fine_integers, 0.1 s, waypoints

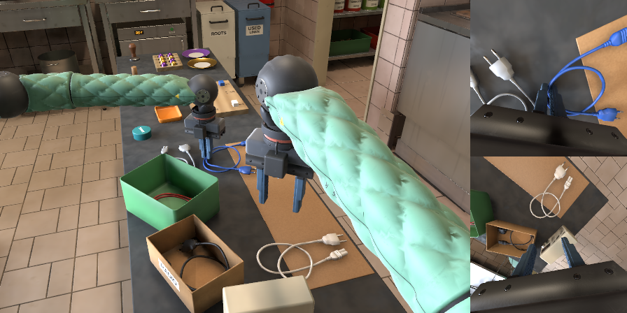R 591 -390 220, 0 0 -100, 9 -100 0, 50. L 925 -10 15, 0 0 -100, 14 -99 0, 6. Camera 103 -584 645, 73 42 -54, 49 -87 -2
59066,-38983,22044,-31360,-1480,-32,5006,92535,-969,1459,31310,2230,60,645

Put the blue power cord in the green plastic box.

59034,-39017,22033,-31358,-1481,-40,5006,92638,-1623,5242,31307,2241,99,0
